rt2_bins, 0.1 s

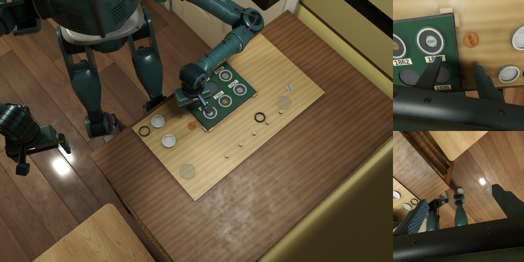R 509 -219 1095, 0 0 -100, 0 -100 0, 110. L 373 226 870, 0 1 -100, 9 -100 -1, 56. Base. Camera 981 52 2141, -38 12 -92, 27 96 1

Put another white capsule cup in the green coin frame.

0 128 128 128 128 128 128 0 139 113 128 127 128 128 124 128 128 128
